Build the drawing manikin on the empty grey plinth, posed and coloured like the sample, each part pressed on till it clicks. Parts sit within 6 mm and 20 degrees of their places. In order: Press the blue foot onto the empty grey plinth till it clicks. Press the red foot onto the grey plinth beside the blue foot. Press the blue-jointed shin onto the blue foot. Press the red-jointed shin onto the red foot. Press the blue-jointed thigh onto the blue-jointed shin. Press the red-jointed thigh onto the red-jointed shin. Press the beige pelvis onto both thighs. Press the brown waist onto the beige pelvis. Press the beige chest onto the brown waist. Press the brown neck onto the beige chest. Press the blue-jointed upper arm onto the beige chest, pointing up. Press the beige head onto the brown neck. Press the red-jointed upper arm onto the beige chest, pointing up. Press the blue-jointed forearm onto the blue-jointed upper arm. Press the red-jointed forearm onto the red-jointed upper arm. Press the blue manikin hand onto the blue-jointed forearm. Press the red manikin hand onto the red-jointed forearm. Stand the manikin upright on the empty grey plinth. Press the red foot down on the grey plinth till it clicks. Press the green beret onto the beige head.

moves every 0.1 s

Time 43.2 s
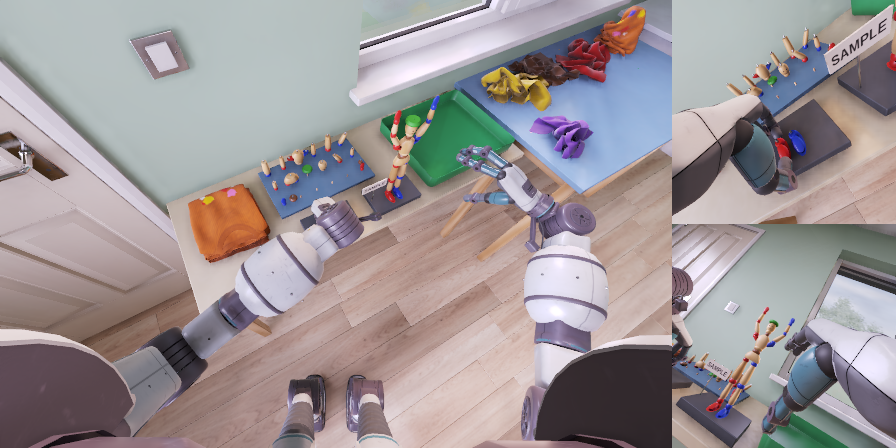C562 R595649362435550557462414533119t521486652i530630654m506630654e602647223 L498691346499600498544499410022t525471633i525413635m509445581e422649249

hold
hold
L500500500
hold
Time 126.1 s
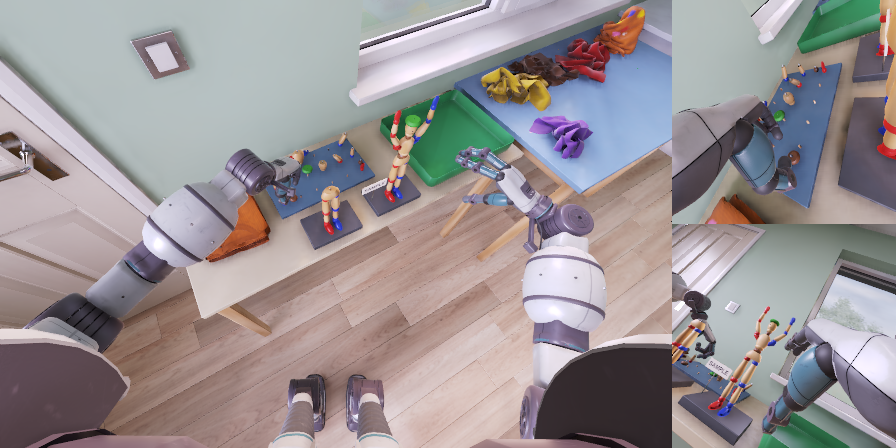C562 R595650362435550557462414533119t521486652i530630654m506630654e602647223 L468682375500600500469500405019t524469633i526414635m508446593e387630262

L500514500
L500520500
L500521500
L500517500
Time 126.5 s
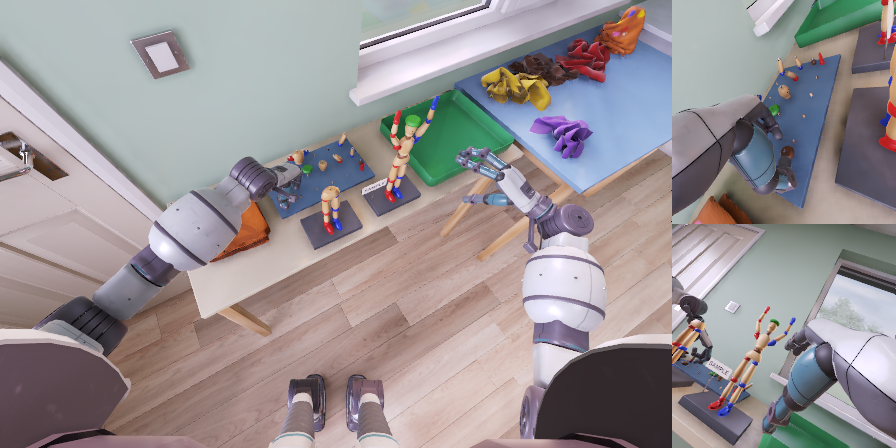C562 R595651362435550557462414533119t521486652i530630654m506630654e602647223 L468689375500600500469500405019t524469633i526414635m508446593e389631261

L500513500
L500510500
L500507500
L500505500
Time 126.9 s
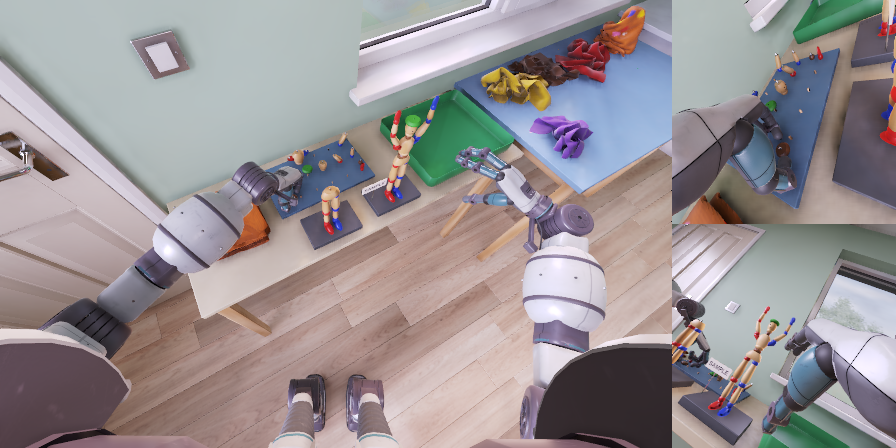C562 R595650362435550557462414533119t521486652i530630654m506630654e602647223 L468693375500600500469500405019t524469633i526414635m508446593e390632260

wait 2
Li499500501
hold
Lt500498500i500501501
Lt500495500i501504500
Li501505500
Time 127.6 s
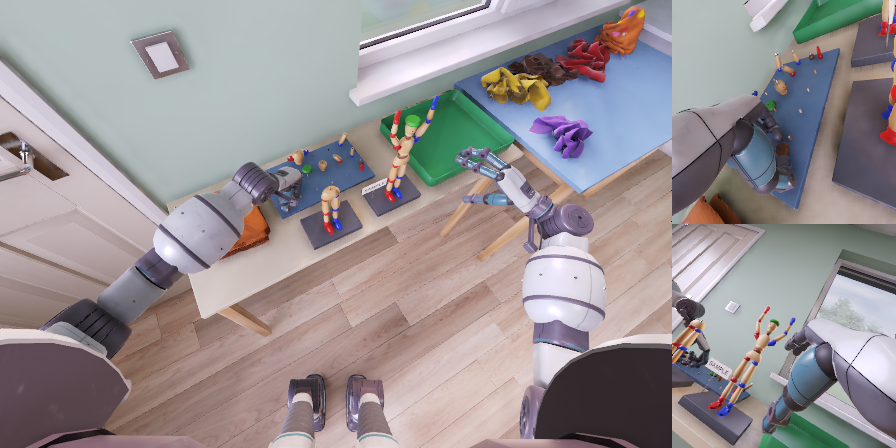C562 R595651362435550557462414533119t521486652i530630654m506630654e602647223 L468693376500600501469501405018t524469633i525414635m508446593e390632260

Li501505500
Li500505500
Lt500499500i500505500
Lt500498500i500505500
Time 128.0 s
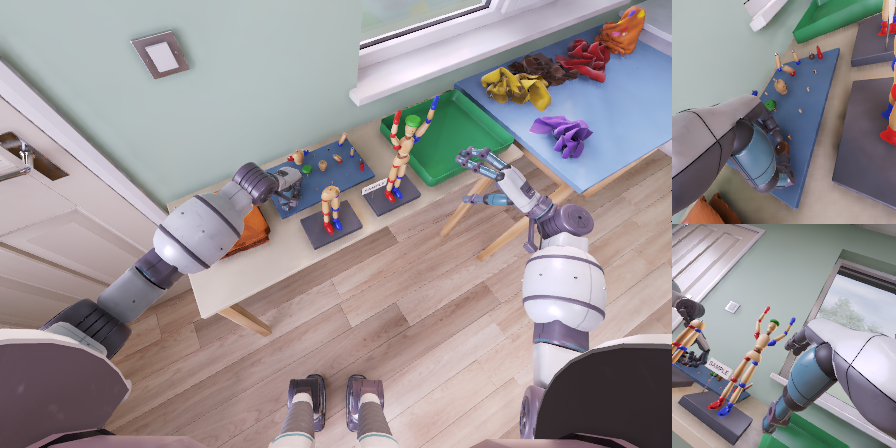C562 R595651362435550557462414533119t521486652i530630654m506630654e602647223 L468693376500600500469500405010t524464633i526422635m508446593e390632260

Lt500501500i500500501
Lt500499499i500501499m500500498
Li500502499m500501496
L500501500t500496499i500503499
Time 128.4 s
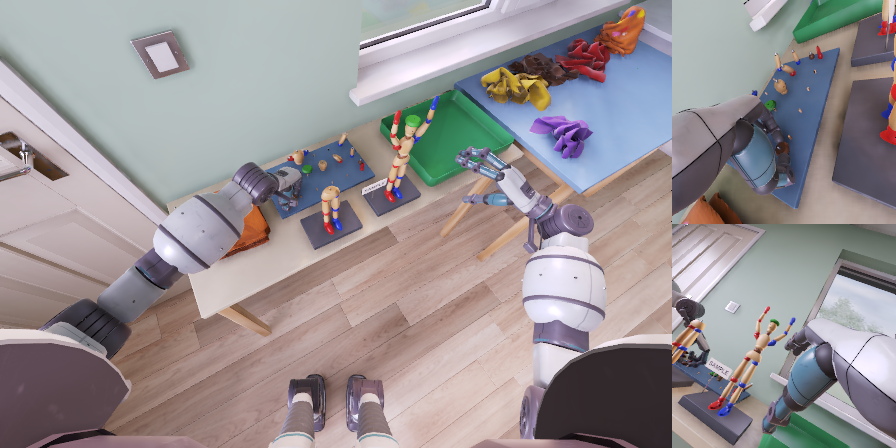C562 R595651362435550557462414533119t521486652i530630654m506630654e602647223 L468693375500600500469500405010t524464633i526423635m508446591e390632260

Lm500500496
Li500503499m500500496
Lm500500496
L500501500m500500496
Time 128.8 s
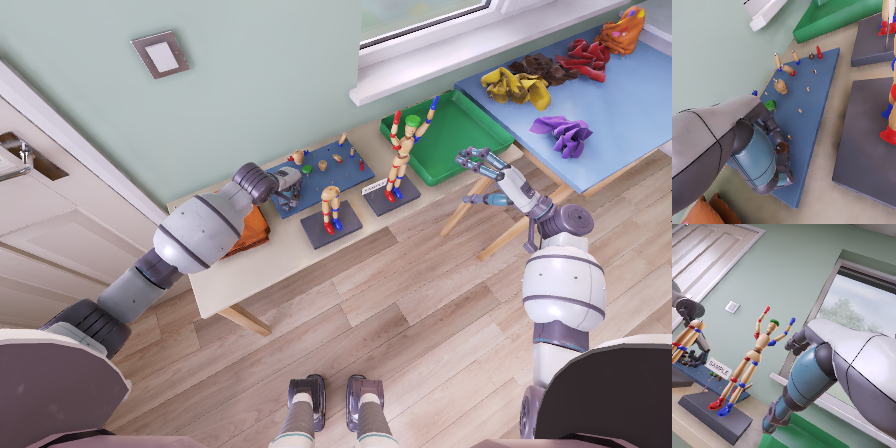C562 R595650362435550557462414533119t521486652i530630654m506630654e602647223 L468693376500600500469500405009t524464633i526423635m508446586e390632260

Lm500500497
Lt501497499m500499497
hold
hold
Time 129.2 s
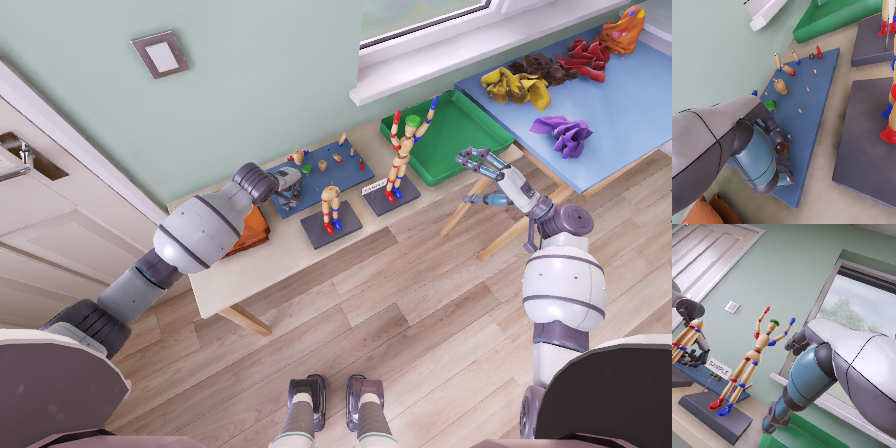C562 R595651362435550557462414533119t521486652i530630654m506630654e602647223 L468693376500600500469500405009t524464633i526423635m508445581e390632260

L500496500
L501490499
L505480498
L510472495
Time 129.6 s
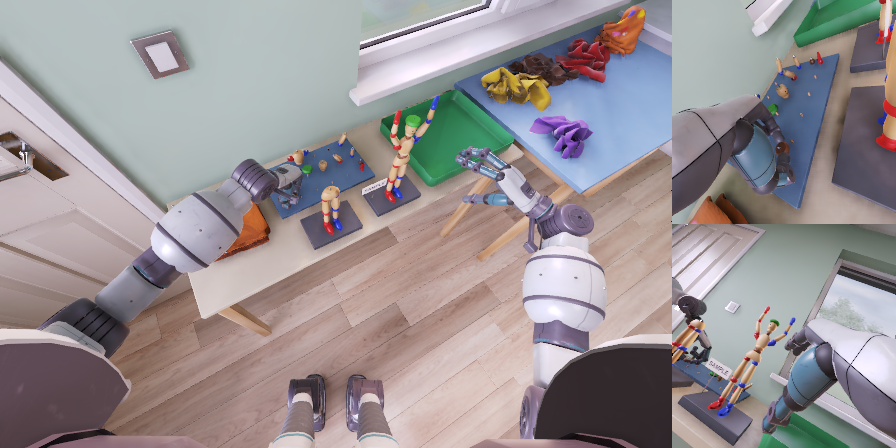C562 R595650362435550557462414533119t521486652i530630654m506630654e602647223 L469688375500600501469501405009t524464633i526423635m508445581e389632260

L518464491
L524458487
L528454485
L527453484
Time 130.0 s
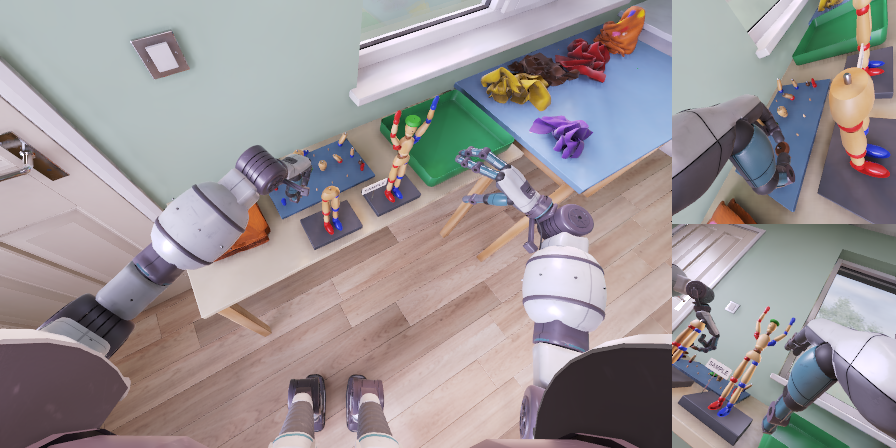C562 R595650362435550557462414533119t521486652i530630654m506630654e602647223 L479671369500600501469501405009t524464633i526423635m508445581e391632262

L524452484
L522451483e507498515
L522451482e508497517
L523453481e511498518
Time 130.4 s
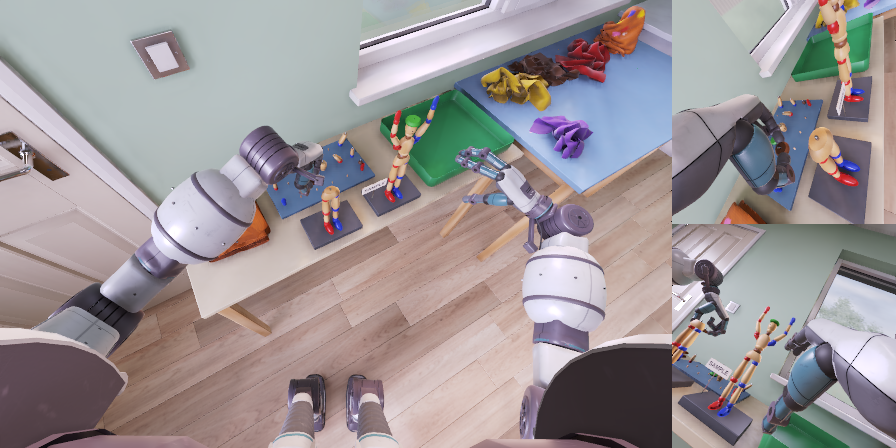C562 R595650363435550557462414533119t521486652i530630654m506630654e602647223 L488651362500600501469501405009t524464633i526423635m508445581e394632267

L524460481e515501517
L524469482499500500500e517503516
L519482487
L513492492
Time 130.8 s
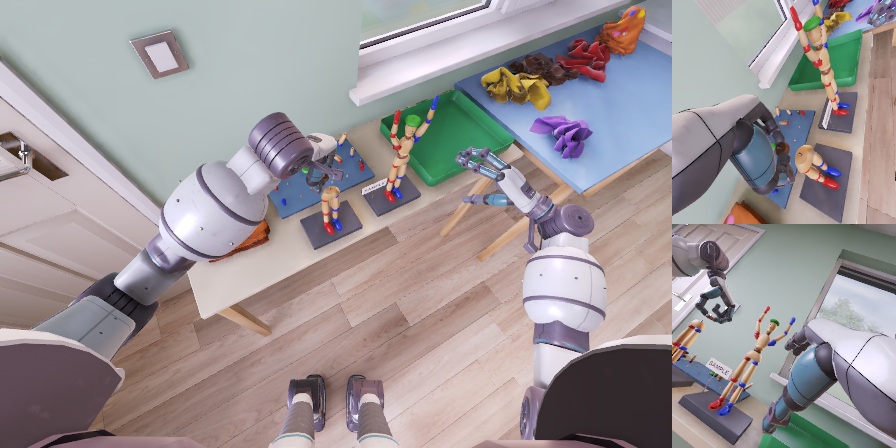C562 R595650362435550557462414533119t521486652i530630654m506630654e602647223 L496640355500600501469501405009t524464633i526423635m508445581e399632272

hold
L502500499
hold
hold
L500501500
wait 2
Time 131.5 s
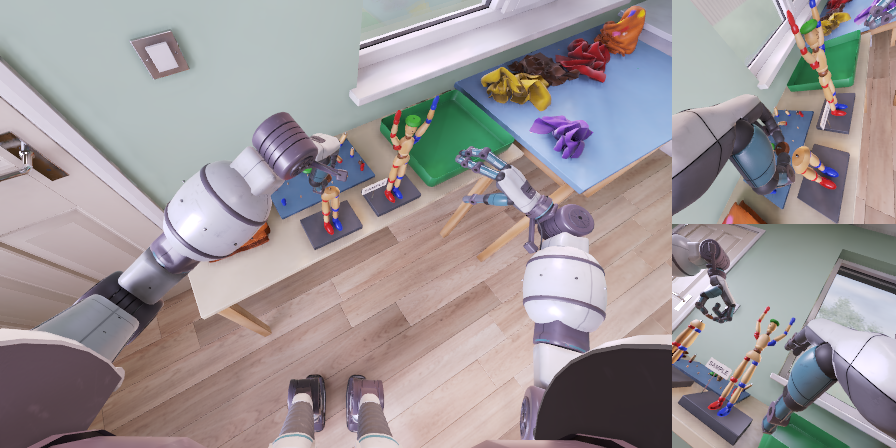C562 R595650362435550557462414533119t521486652i530630654m506630654e602647223 L497640355500600500469500405009t524464633i526423635m508445581e401633273

hold
L500500499
L501501498
L503501497
L504501496
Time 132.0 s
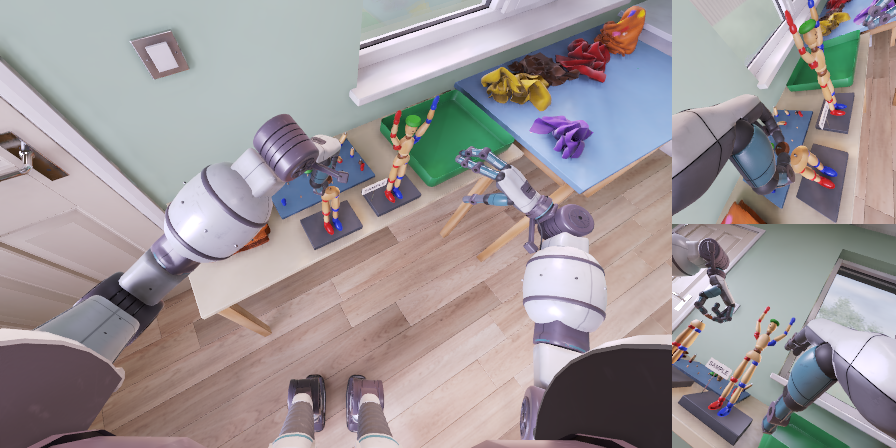C562 R595650362435550557462414533119t521486652i530630654m506630654e602647223 L498640354500600500469500405009t524464633i526423635m508445581e401633272

L504502496499499501500
L503503496
L503503496499500501500
L503503496
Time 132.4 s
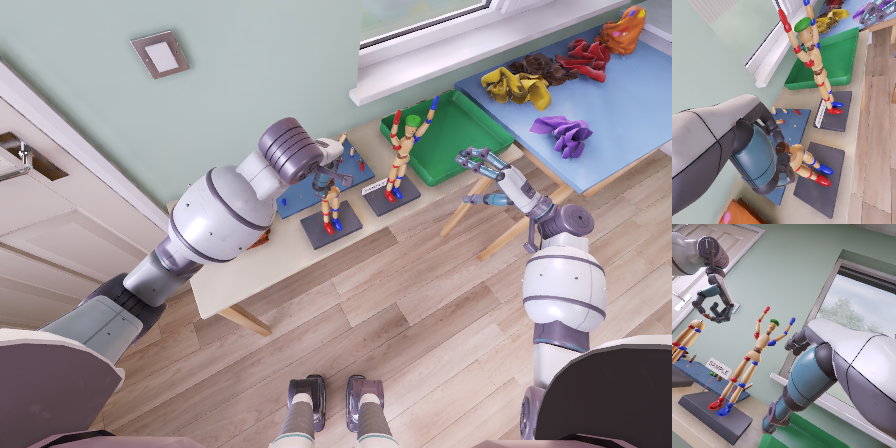C562 R595650362435550557462414533119t521486652i530630654m506630654e602647223 L499641352499600499470499405009t524464633i526423635m508445581e403634272

L502504497
L501505498
L500506500
L500505500
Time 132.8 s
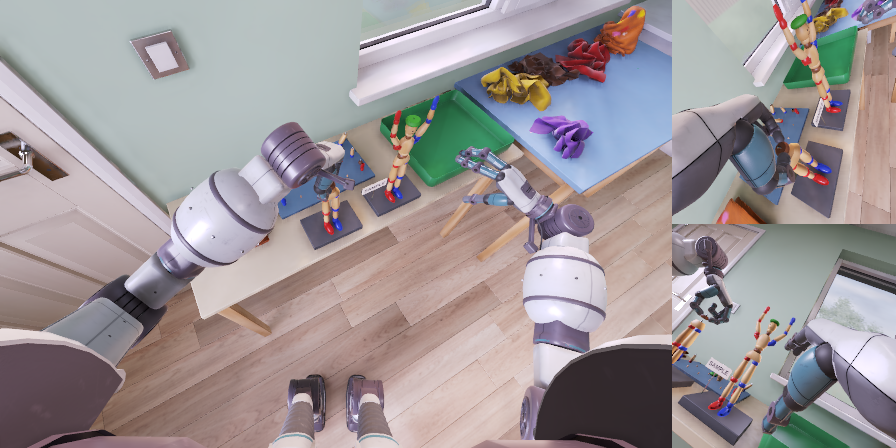C562 R595650362435550557462414533119t521486652i530630654m506630654e602647223 L500643352499600499470499405009t524464633i526423635m508445581e403634271

L500504500
L500503500
L500503500
L500503500
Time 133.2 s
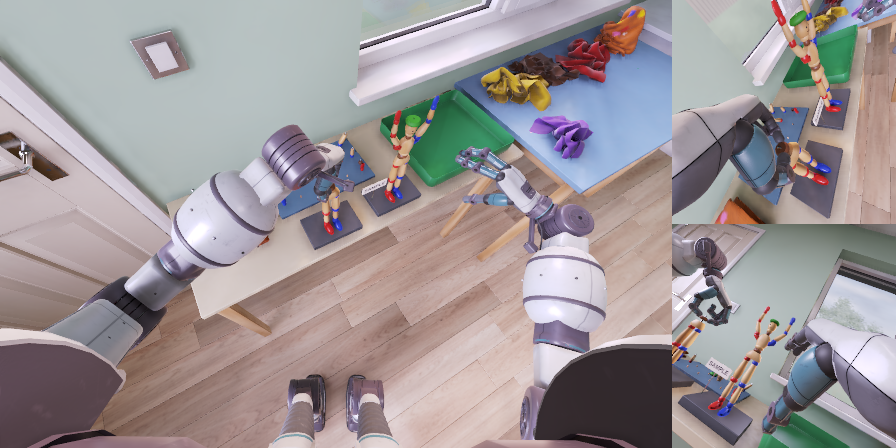C562 R595650362435550557462414533119t521486652i530630654m506630654e602647223 L500645352499600499470499405009t524464633i526423635m508445581e403635271

L501504500
L500505500
L500506499
L500505500
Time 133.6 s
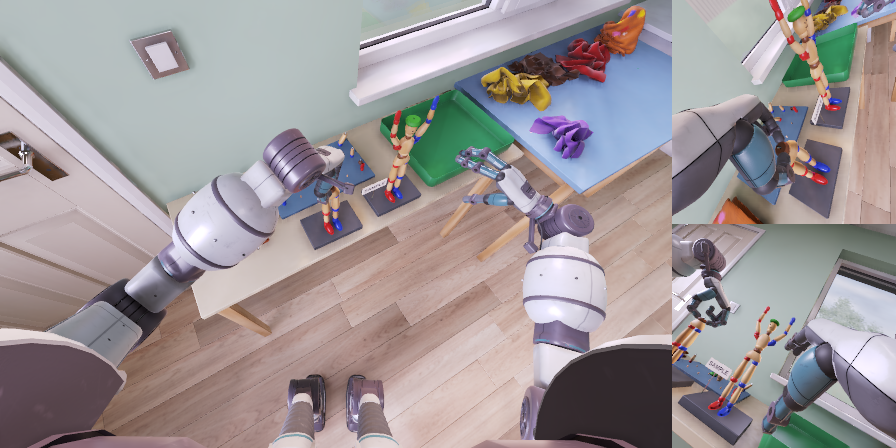C562 R595650362435550557462414533119t521486652i530630654m506630654e602647223 L500647352499600499470499405009t524463633i526423635m508445581e402635270

L500503500
hold
L500502500
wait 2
L500502500t500493498i501507498
Lt501489496i502511496
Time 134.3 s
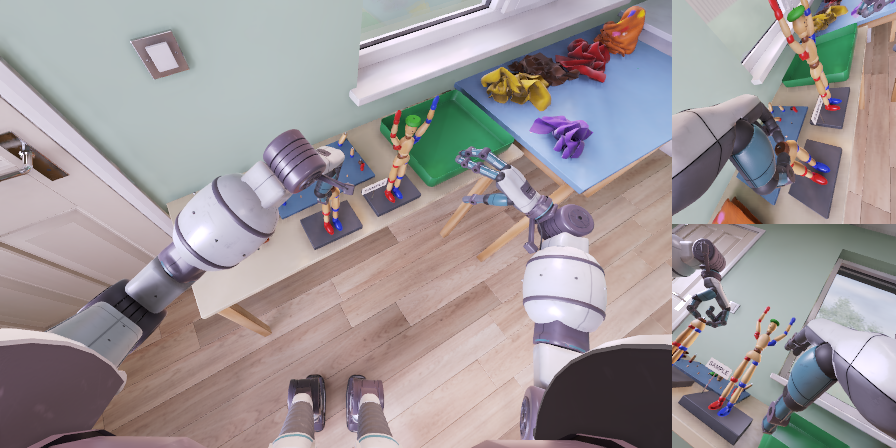C562 R595650362435550557462414533119t521486652i530630654m506630654e602647223 L500647352499600499470499405009t524463633i526424634m508445581e403635270

Lt501486495i502513495m500499499
Lm500499498
L500503500
L500505500t502487495i502513494
L500507500
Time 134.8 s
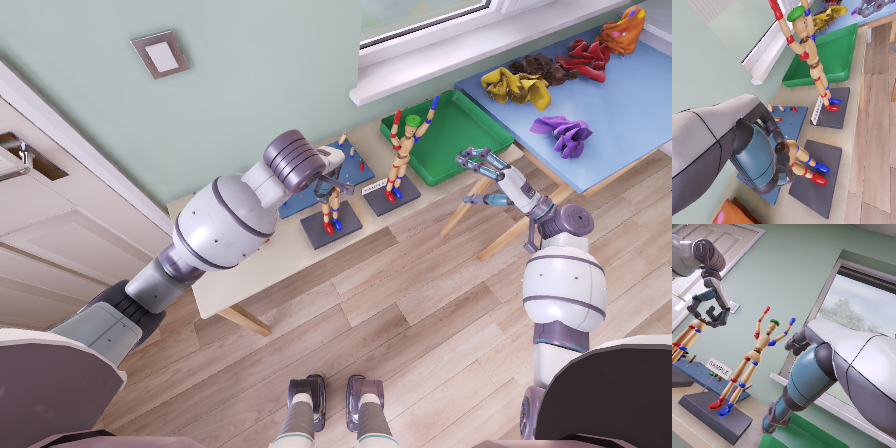C562 R595650362435550557462414533119t521486652i530630654m506630654e602647223 L500647352499600499470499405008t524462632i527424635m508444579e403635270

L500509500
L500511500
L500512500499500501500
hold
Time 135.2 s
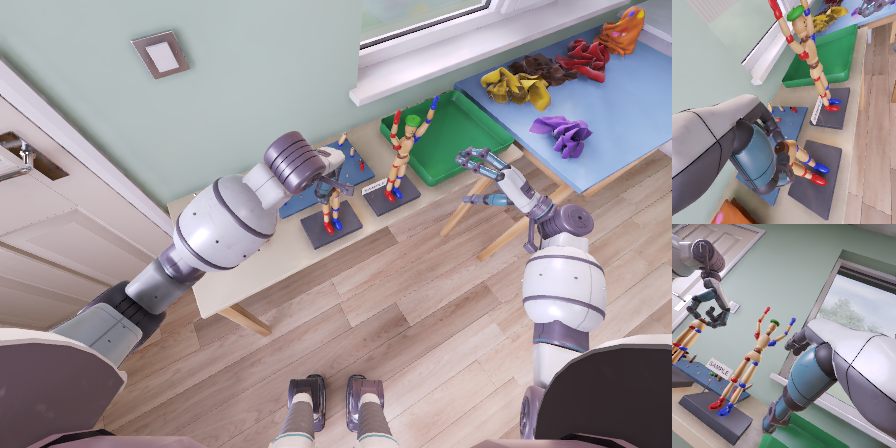C562 R595650363435550557462414533119t521486652i530630654m506630654e602647224 L500648352500600500470500405008t524463632i527424633m508444579e403636270

R500501501 L500501501500500500500
L499501501500500501500
hold
L500502500
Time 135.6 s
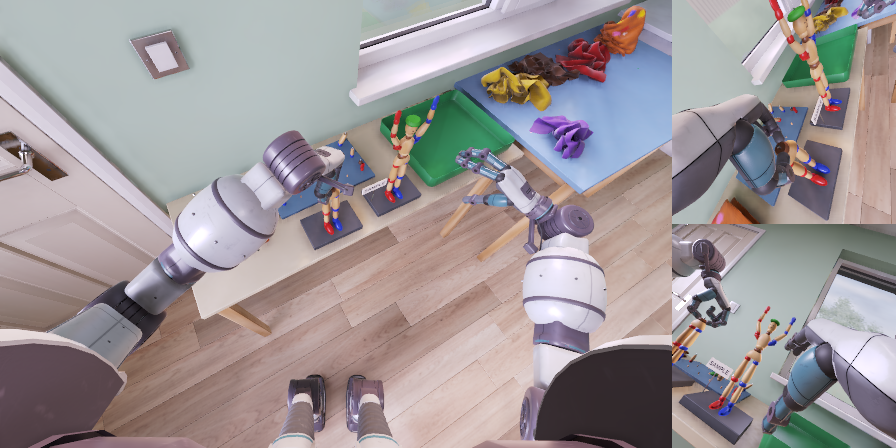C562 R595651362435550557462414533119t521486652i530630654m506630654e602647223 L500647352500600500470500405008t524463632i527424634m508444579e403635269

hold
hold
L500500500500500500500
hold
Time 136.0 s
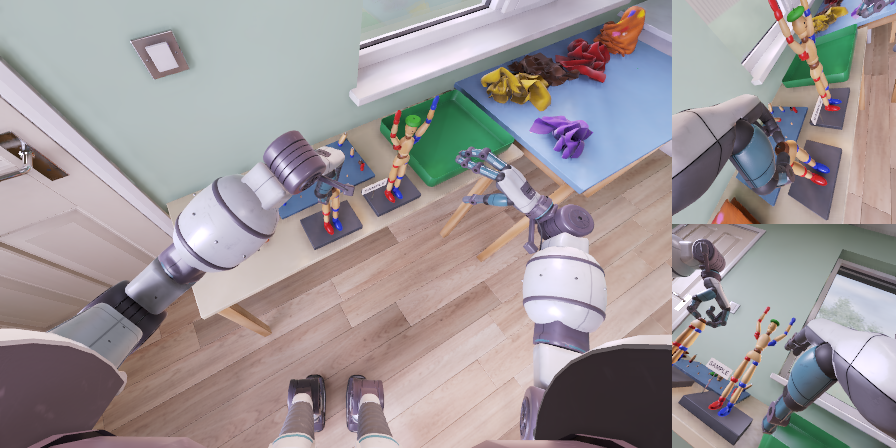C562 R595650362435550557462414533119t521486652i530630654m506630654e602647223 L500647352499600500470500405008t524463632i527424634m508444579e403635269

hold
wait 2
Lt500493498i501507497
L500501501t500500499i500501500
Lt500501500i500499500
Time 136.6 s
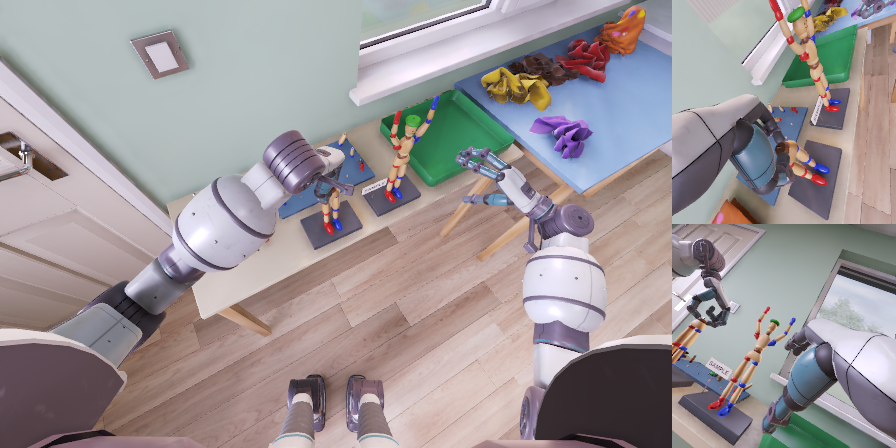C562 R595650362435550557462414533119t521486652i530630654m506630654e602647223 L500647352500600500469500405008t524463633i527424635m508444579e403635269

hold
Lt500501500i500499500
Li500499500
Lt500505501i499495500m500500501
Lt501505500i499493500m500501506
Lt500505500m500500507
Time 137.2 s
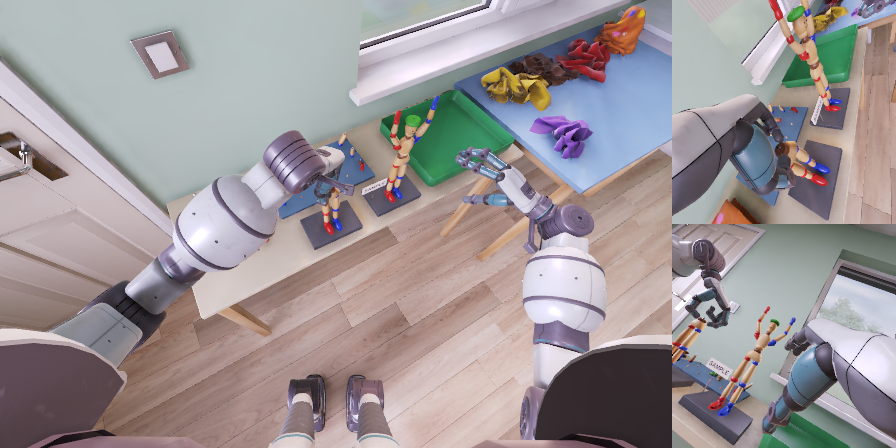C562 R595650362435550557462414533119t521486652i530630654m506630654e602647223 L500647352500600500470500405015t524467633i526420635m508445580e403635269

Lt500502500i499498500m500500507
L500498499t500498500m500500507
L500495499499500501500i500501500m500501506
L500489500
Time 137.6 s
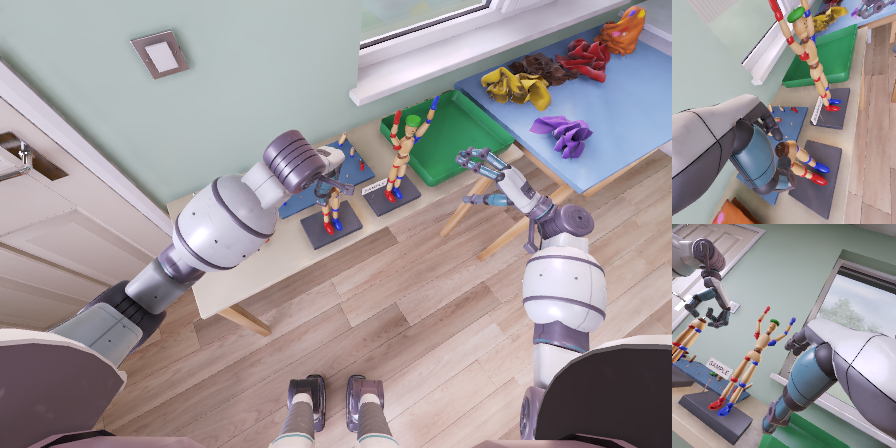C562 R595650362435550557462414533119t521486652i530630654m506630654e602647223 L500646352499600499470499405018t524469633i525416635m508446591e403635270

L500482501t500499500
L500481500
L500485500
L500491500
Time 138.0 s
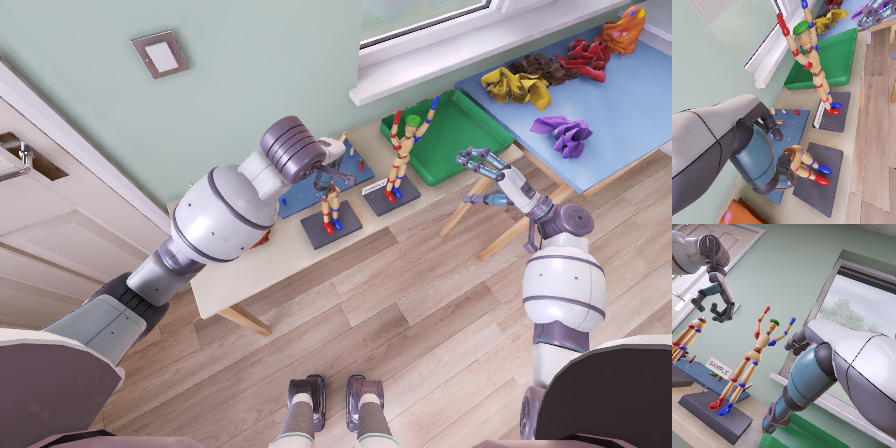C562 R595650362435550557462414533119t521486652i530630654m506630654e602647223 L500639352499600499470499405016t524468633i526417635m508446592e404634273

hold
hold
hold
Lt500501502i500498503m500500502
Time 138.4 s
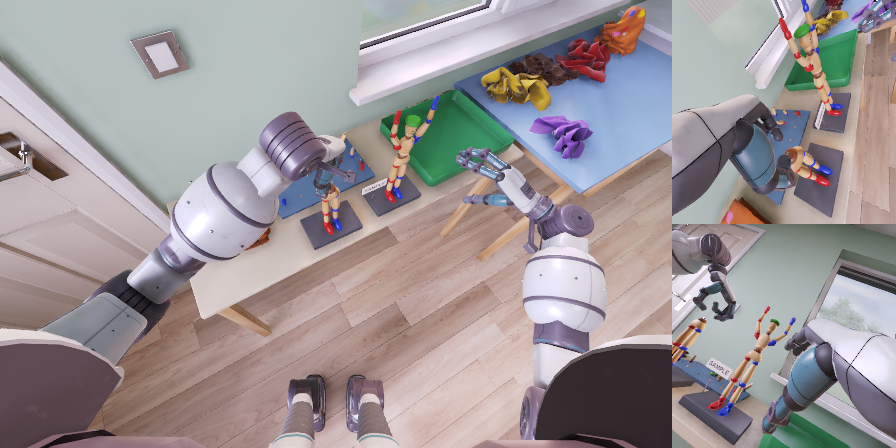C562 R595650362435550557462414533119t521486652i530630654m506630654e602647223 L500638352499600499470498405016t524468633i526416635m508446592e404634274

Lt500507510i500489513m499498515
Lt501523519i501472519m498486538
Lt499535517i506462514m499452555
Lt499536507i507473505m501436543
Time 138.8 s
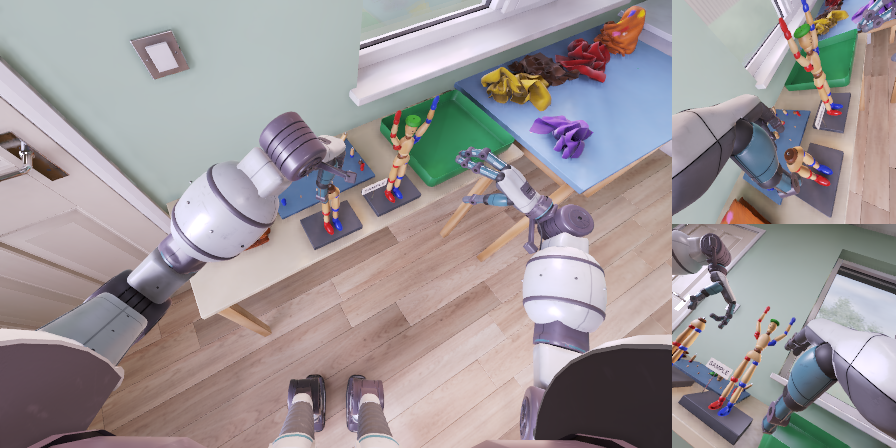C562 R595650362435550557462414533119t521486652i530630654m506630654e602647223 L500638352499600499470498405080t524498654i529379656m506415646e404634274

Lt497521500i506489500m502445519
Lt498510498i503494498m502468502
Li502496499
Li501497499
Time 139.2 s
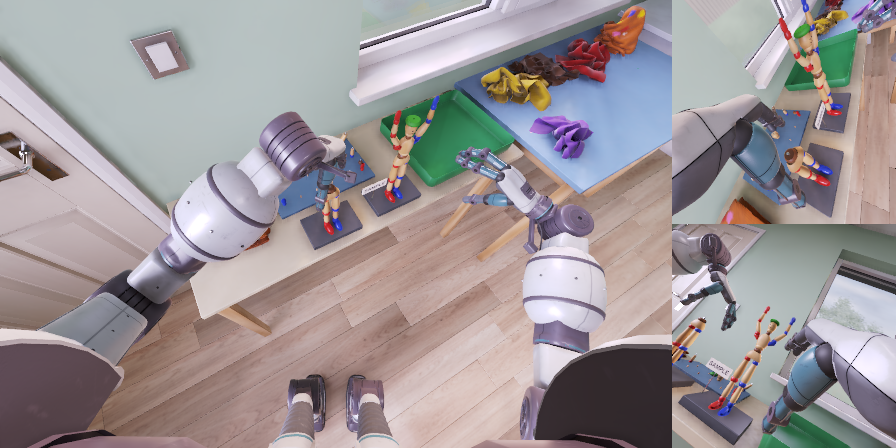C562 R595650362435550557462414533119t521486652i530630654m506630654e602647223 L500638352499600499470498405119t522513652i533374655m509371654e404634274

Lt500501500
hold
hold
hold
L496502505500499500500t500497501i500504501m500504500
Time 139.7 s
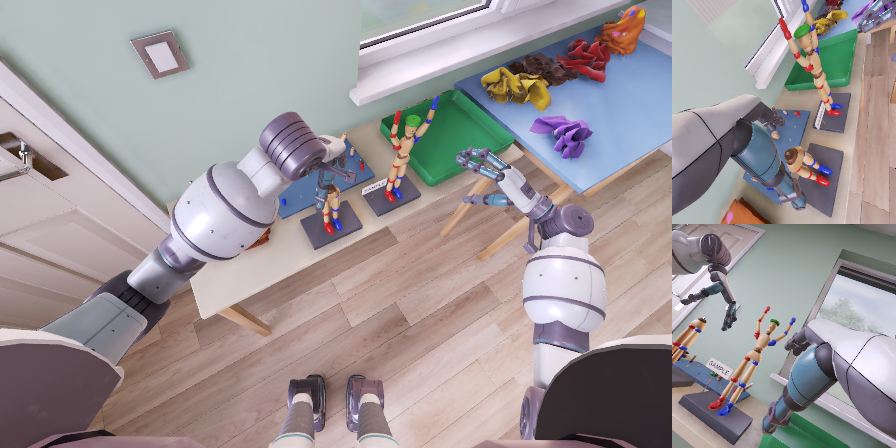C562 R595650362435550557462414533119t521486652i530630654m506630654e602647223 L500638352499600499470498405119t521514652i534371654m509370654e404634274

L492505512500498500500t500494501i500507500m500508500
L486511524500496500500t500491501i500509500m500510500
L481517533500494500500t500490500i500508499m500510500
L476522541501493499500t500490500i500508499m500510500
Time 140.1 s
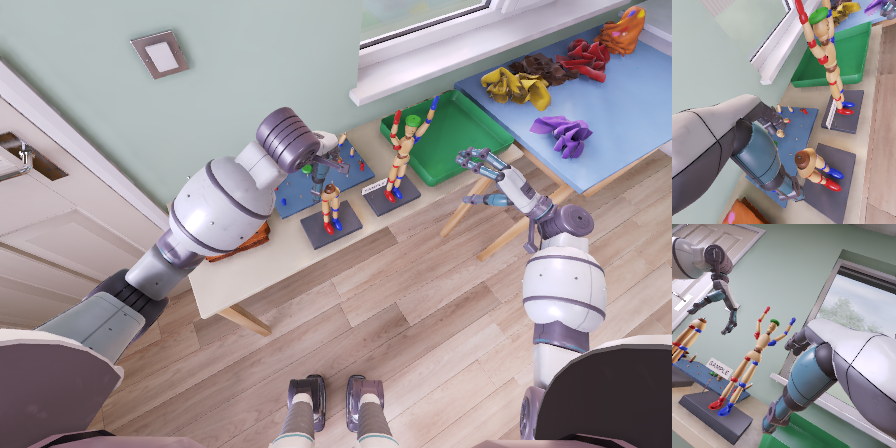C562 R595650362435550557462414533119t521486652i530630654m506630654e602647223 L496641358499600499473498404105t522506653i533381655m509380654e403633274

L474524545501492499500t500490500i500509500m500511500
L473525546501491500500t500489500i500510500m500511500e497496505
L473524547501491500500t500489500i500510500m500511500
L473524548501491500500t500489500i500510500m500511500
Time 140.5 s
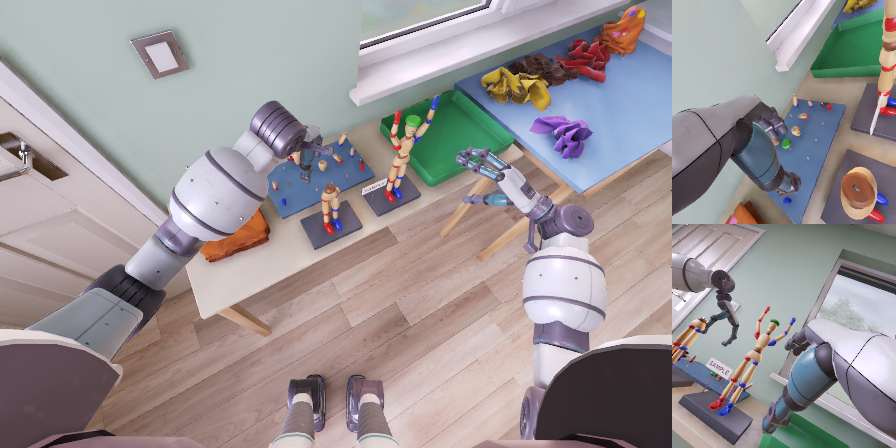C562 R595650362435550557462414533119t521486652i530630654m506630654e602647223 L484652379499600498486498401075t522490653i533395655m509395654e403632277

L474524548502490499500t500489500i500510500m500511500
L474523548502490500500t500490500i500511500m500510500
L474523547502490500500t500491500i500505500m500505500
L476521545502491500500t500498500i500505500m500504500
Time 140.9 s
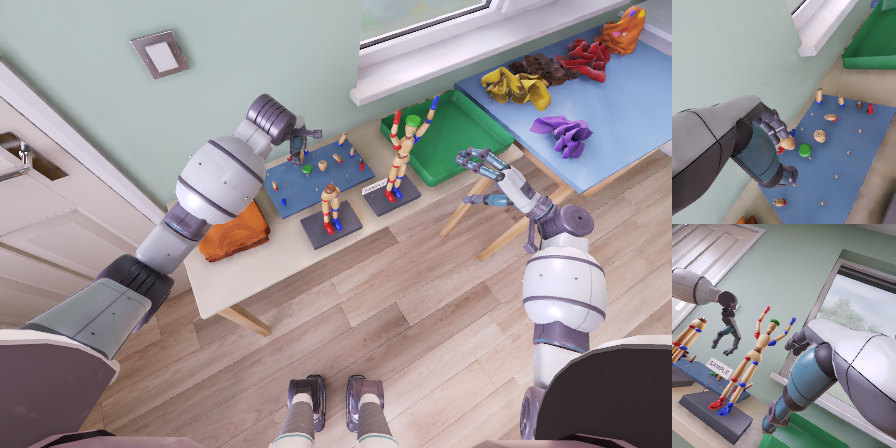C562 R595650362435550557462414533119t521486652i530630654m506630654e602647223 L474662398500600499500499400050t522478653i533407655m509408654e407630282

L479520539502492500500t500498500
L485515529502494500500t499500500i500501500m500501500
L491510518t500491499i500504499m500504499
L496506508501498500500t500498500i500501500m501500500
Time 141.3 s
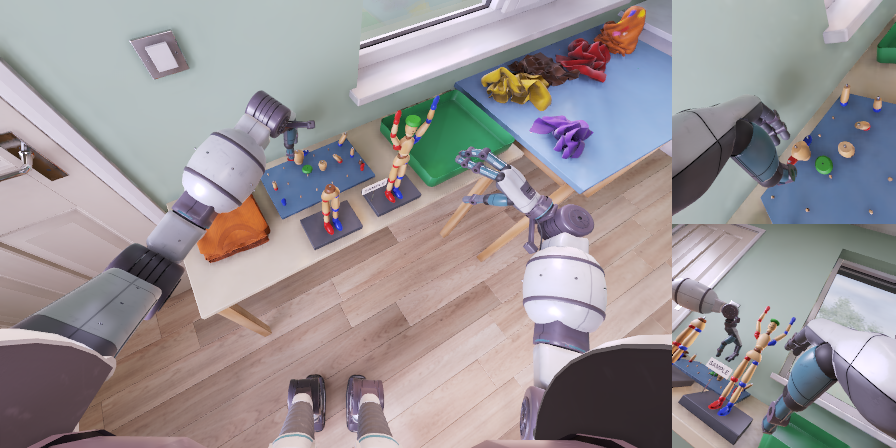C562 R595651362435550557462414533119t521486652i530630654m506630654e602647223 L467669411500600499508499400044t521475653i533410654m509410654e411629286

Lt500495500i500503500m500502500e498498501
L500500500t500502501i500499501m500499501
Lt500502500
Li500498500
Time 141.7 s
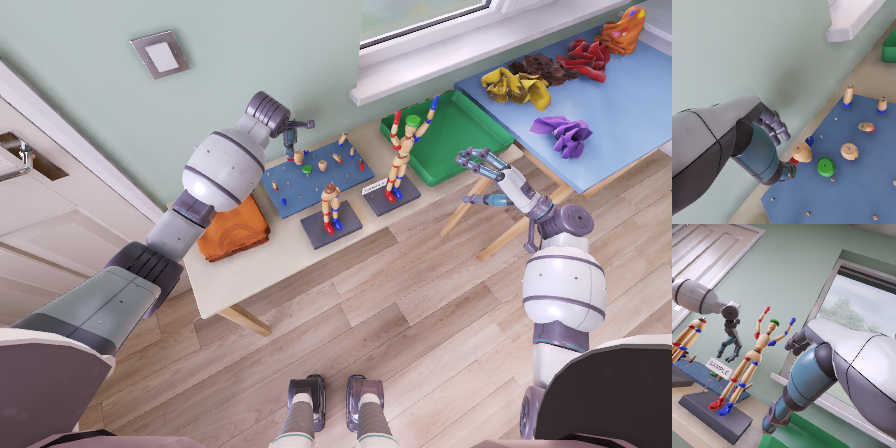C562 R595651362435550557462414533119t521486652i530630654m506630654e602647223 L466669411501600500509500400042t521473653i533411655m509411655e410629287

hold
hold
hold
L504502502
L507504505
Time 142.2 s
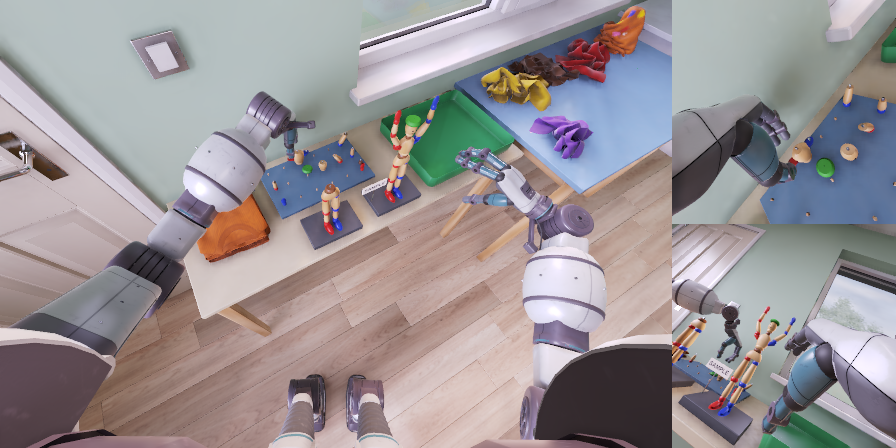C562 R595651362435550557462414533119t521486652i530630654m506630654e602647223 L467669412501600500509500400044t521474653i533410655m509411655e411629287

L511509507
L511513507500499500500
L508518505
L503519502
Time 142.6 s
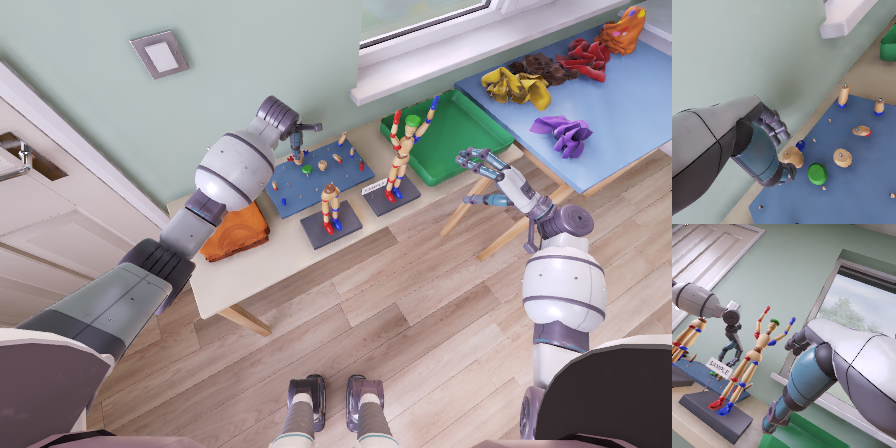C562 R595651362435550557462414533119t521486652i530630654m506630654e602647223 L471675414500600500510500400044t521474653i533410655m509411655e415629289

L500518500
L500514499
L500509500
L501505500
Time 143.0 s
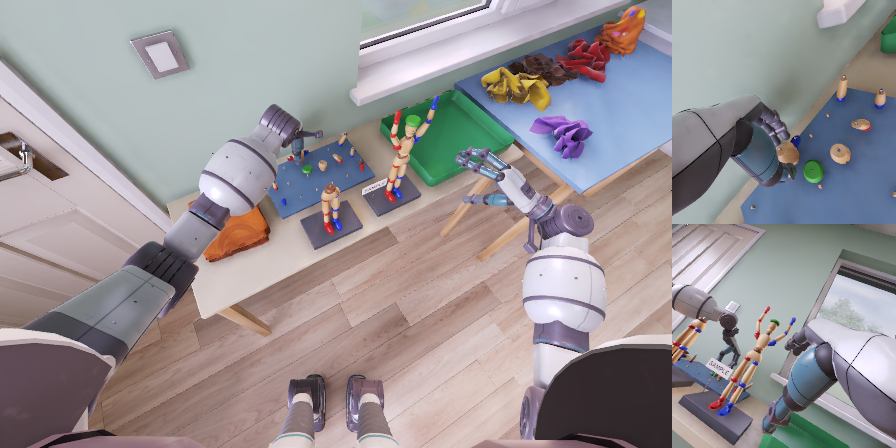C562 R595651362435550557462414533119t521486652i530630654m506630654e602647223 L471680414501600500510500400044t521474653i533410655m509411655e417631288

L500503500
hold
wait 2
Lt500498500i500502500m500502500
Lt500495500i500505500m500505500
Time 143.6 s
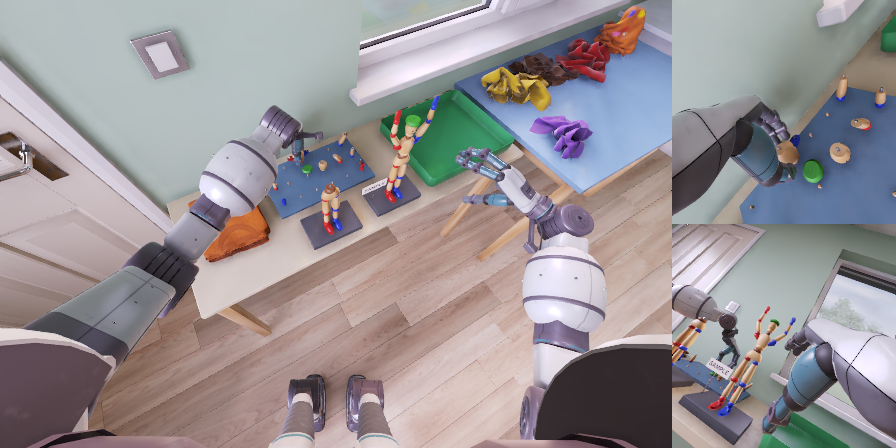C562 R595651362435550557462414533119t521486652i530630654m506630654e602647223 L471681414501600500510500400043t521474653i533410655m509411655e417631287

Lm500505500
Lt500496500i500505500m500505500
Lt500496500i500505500m500505500
Li500505500m500505500
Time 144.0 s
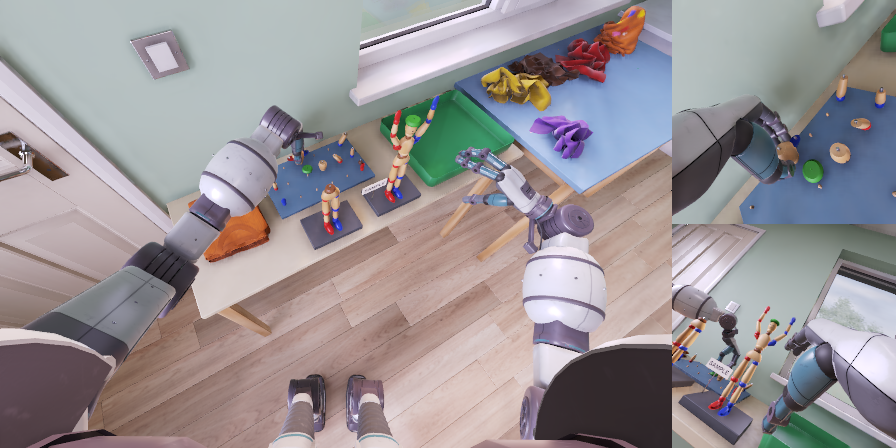C562 R595651362435550557462414533119t521486652i530630654m506630654e602647223 L471681414501600500510500400032t522469653i533416655m509417655e417631287

Lt500496500i500505500m500505500
Lt500496500i501500500m500505500
Lt500501500i500499500m500506500
Lt500493498i499505498m500503498
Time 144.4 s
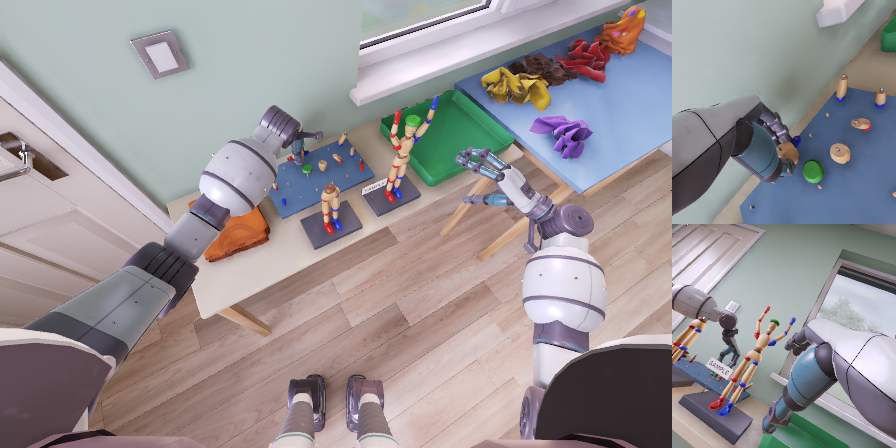C562 R595651362435550557462414533119t521486652i530630654m506630654e602647223 L471681414501600500510500400027t522467654i534418655m509422655e417631287

Lt501485496i499510498m500506497
Lt501481495i499510498m500507496
hold
Li499509497m499509496
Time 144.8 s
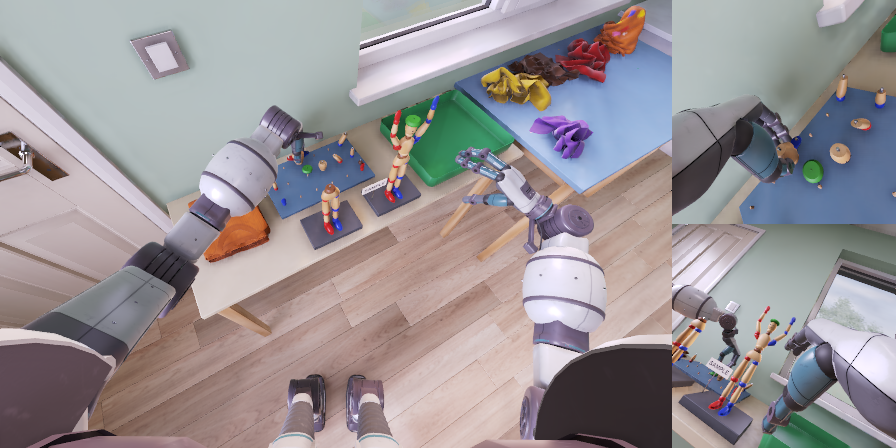C562 R595651362435550557462414533119t521486652i530630654m506630654e602647223 L471681414501600500510500400024t521465653i534420655m509422654e417631287

L500499500
L500495500t503482496
L500489499
L502482496t503485496i498507498m500507497
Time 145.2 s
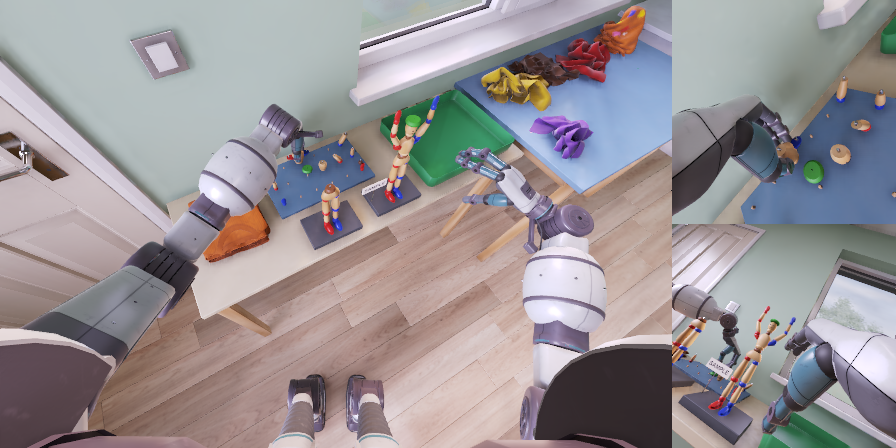C562 R595651362435550557462414533119t521486652i530630654m506630654e602647223 L471679414501600500510500400023t521465653i534421654m509422654e416631287

L505478490
L510474480
R500500500 L514470470500501500500e490503490
L517467463t501484496i499508498m499508497
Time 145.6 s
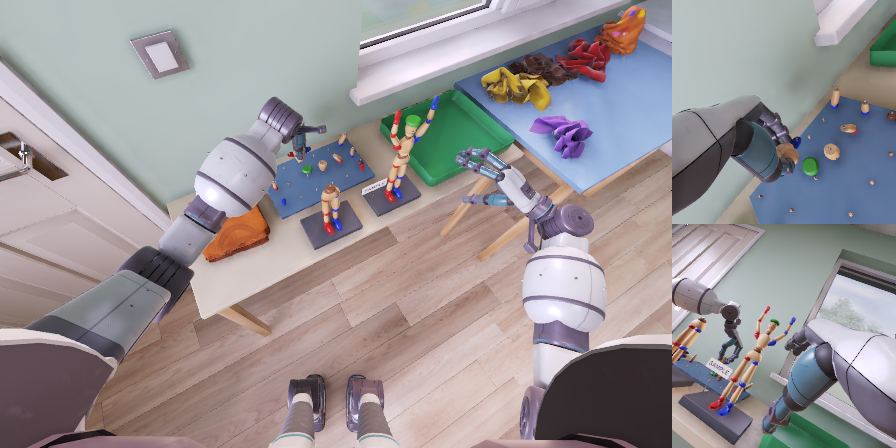C562 R595651362435550557462414533119t521486652i530630654m506630654e602647223 L475669407501600501509501400023t522465653i533421654m509422654e414631285

L518465460t502482495i499509498m499509497
L519465460499501500500t502479494i499510497m499510496
L520465460
L520465461
